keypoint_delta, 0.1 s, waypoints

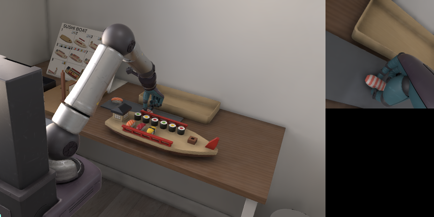R 2 691 1310, -12 98 -17, 57 21 80, 11, tips 15 28 124, 15 65 125, 6 44 73, -10 40 65, -21 39 59. Base. Camera 721, 5 46 89, 100 -10 0

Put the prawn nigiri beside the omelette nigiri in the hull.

R500499500506502509494497491t501507499i501495499m500500499r500500498l501500498 B500500500
